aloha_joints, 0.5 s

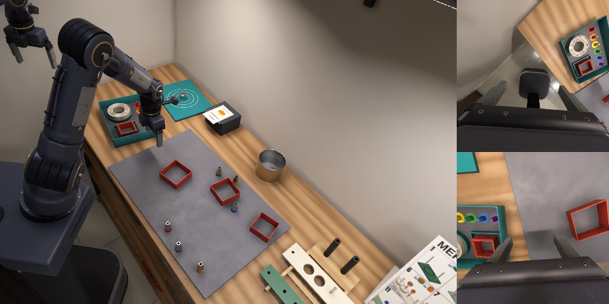R joints -5 24 -33 110 -8 40 29, 394 -364 961, 1 0 -100, -75 -66 -1, 86. L joints -28 31 0 79 -18 81 33, 472 57 1154, 0 0 -100, 0 -100 0, 110. Torso joints 575. Base. Camera -399 -638 1791, 68 -1 -73, 11 -99 12
[-0.497, 0.533, -0.004, 1.376, -0.309, 1.411, 0.571, 1.00, -0.082, 0.414, -0.574, 1.926, -0.134, 0.702, 0.511, 0.78, 0.575, 0.000, 0.000, 0.000]

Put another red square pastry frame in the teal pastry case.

[-0.497, 0.534, -0.004, 1.376, -0.309, 1.411, 0.571, 1.00, 0.265, 0.327, -0.565, 1.879, -0.097, 0.726, 0.044, 0.78, 0.575, 0.000, 0.000, 0.000]
